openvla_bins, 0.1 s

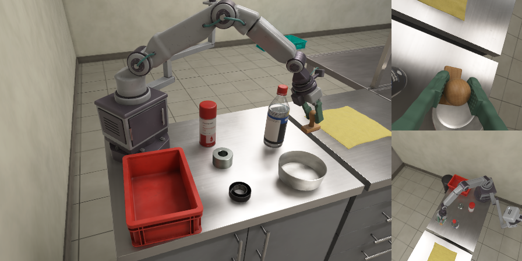R 390 -47 927, 47 68 56, 39 40 -82, 23. Camera 1488, -1 -83 -56

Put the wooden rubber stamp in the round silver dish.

122 145 122 127 131 130 34
